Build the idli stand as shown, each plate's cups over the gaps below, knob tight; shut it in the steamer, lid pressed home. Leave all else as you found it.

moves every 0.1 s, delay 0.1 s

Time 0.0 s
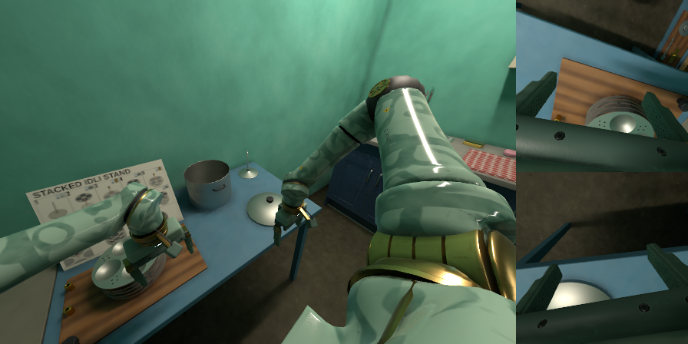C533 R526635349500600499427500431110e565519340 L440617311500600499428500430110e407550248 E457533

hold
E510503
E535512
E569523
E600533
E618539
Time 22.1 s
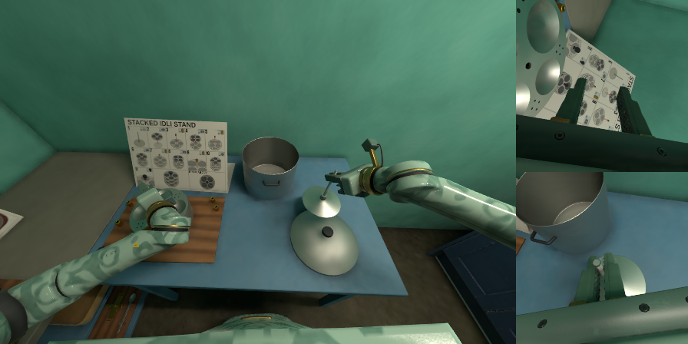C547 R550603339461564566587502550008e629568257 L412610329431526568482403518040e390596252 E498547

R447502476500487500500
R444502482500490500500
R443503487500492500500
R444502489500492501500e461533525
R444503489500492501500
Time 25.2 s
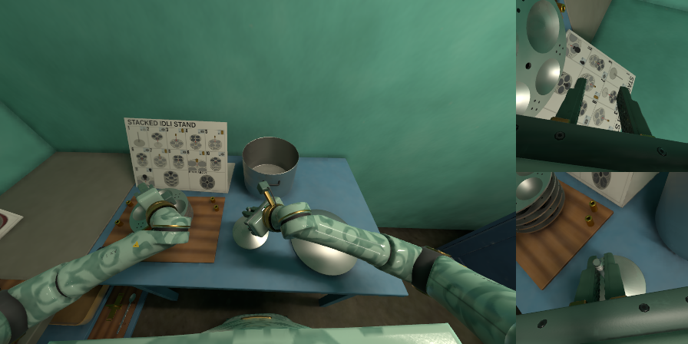C547 R487625321441564549565502576008e588601273 L412610329431526568482403518040e390596252 E498547

hold
hold
R500499499
R505495495
R511489491500500500510
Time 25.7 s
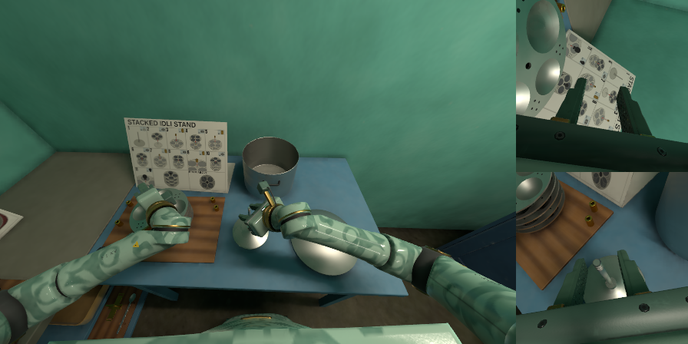C547 R487624321441564549565502576040e588601273 L412610329431526568482403518040e390596252 E498547

R521482488499502499500
R530476487498505499500
R539477495495511499500
R546482507491516498500e521487497
R550486515489521497500
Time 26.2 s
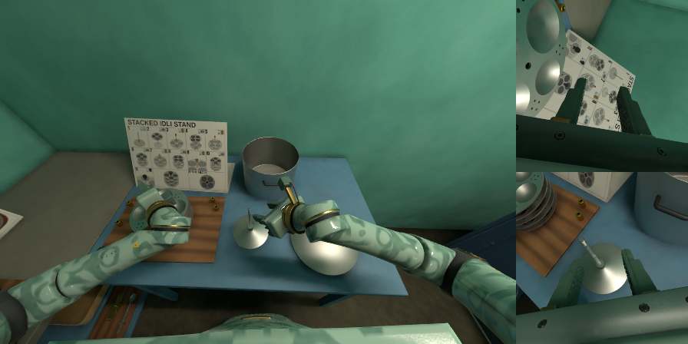C547 R502615317448568551573505568050e598597271 L412610329431525568482403518040e390596252 E498547

R551488518488523497500
R552489519487524497500
R552489519487525497500
R552489519487525496500
R552489518486525496500
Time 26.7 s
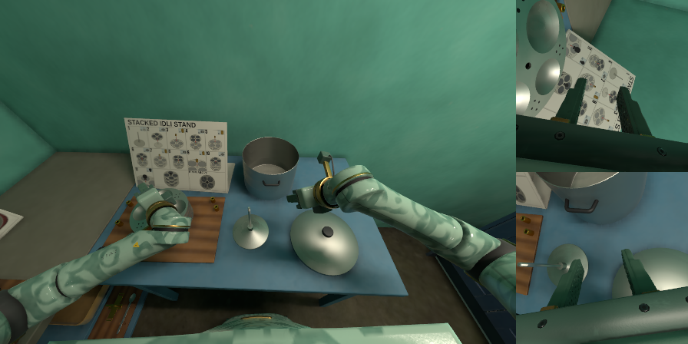C547 R529609327473582550594513531050e608587273 L412610329431526568482403518040e390596252 E498547

R552489517486525497500
R552488517487526497500e512475508
R552488517487525497500e510476507
R551488516487524497500e508475507
R548488515488523497500e507476507
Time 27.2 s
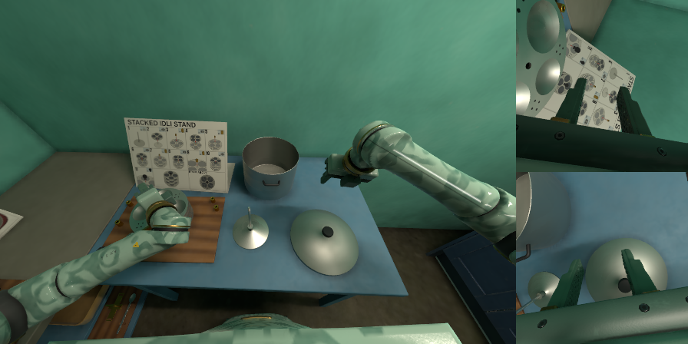C547 R556604336497594534598509483050e615574277 L412610329431526568482403518040e390596252 E498547

R546489514489521497500
R536491511491516498500
R526493508493512498500
R514496503497507499500
hold
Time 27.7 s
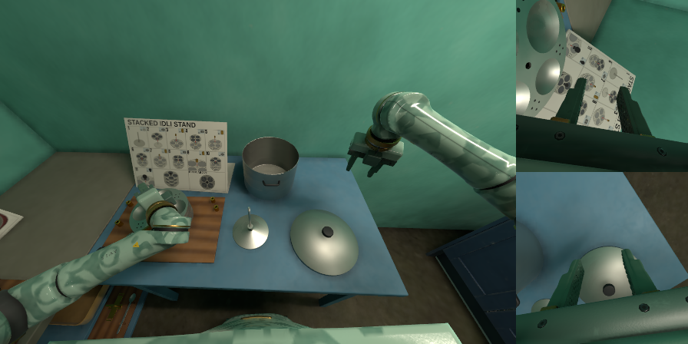C547 R576600343508598516589500454050e617563280 L412610329431526568482403518040e390596252 E498547

R500500500500500500500
R499500500
hold
hold
hold
B498501498
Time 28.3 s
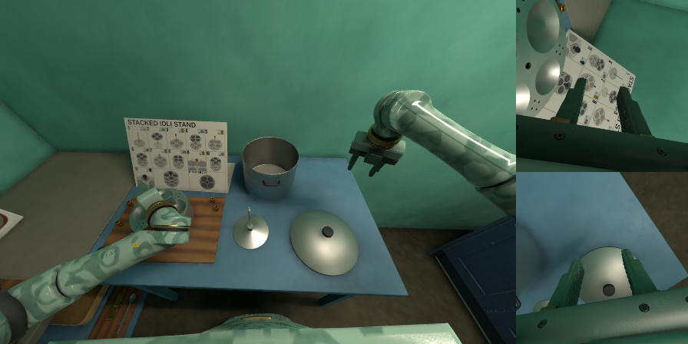C547 R576600343508598515588500453050e618563280 L412610329431526568482403518040e390596252 E498547

B489503492
B476507481
B462511471
R500497495 B452515462
B445517458
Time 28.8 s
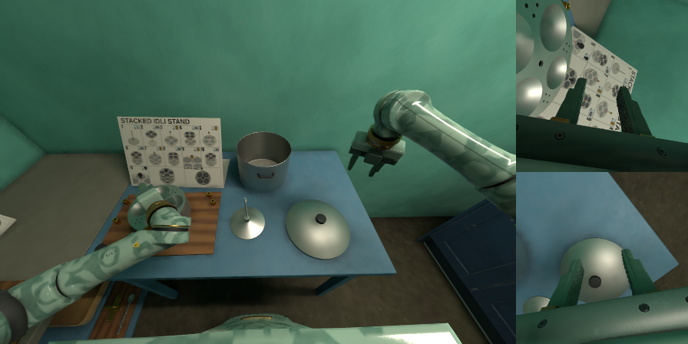C547 R576600343508599515588500453050e617563284 L412610329431526568482403518040e390596253 E498547

B443518455
B444517457
B451515461
B461512469
B473508479
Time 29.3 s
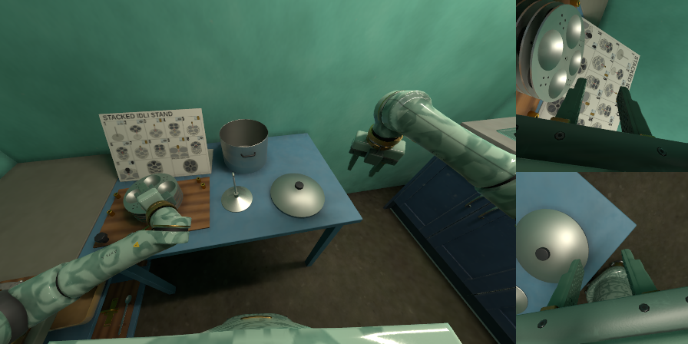C547 R576599343508598516588500453050e617563285 L412610330431525568482403518040e390596254 E498547

B487503490
hold
hold
hold
hold
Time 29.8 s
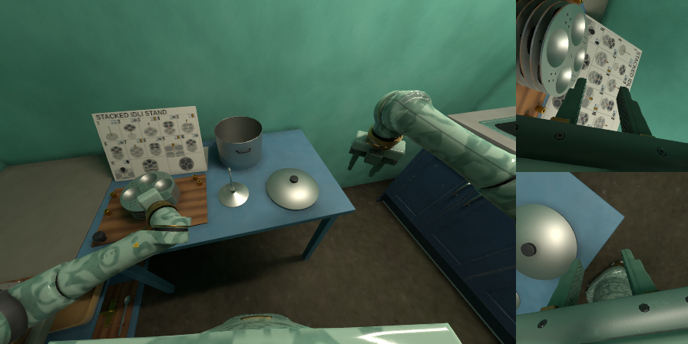C547 R576600343508598515588500453050e617563279 L412610329431526568482403518040e389596251 E498547

hold
hold
hold
hold
hold
